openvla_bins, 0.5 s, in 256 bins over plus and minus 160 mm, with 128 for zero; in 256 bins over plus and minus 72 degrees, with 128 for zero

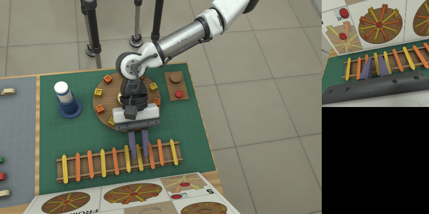R -55 117 661, 7 96 26, -97 13 -20, 19. Camera 694, 12 -43 -90

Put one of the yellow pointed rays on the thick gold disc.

127 138 137 128 128 128 44
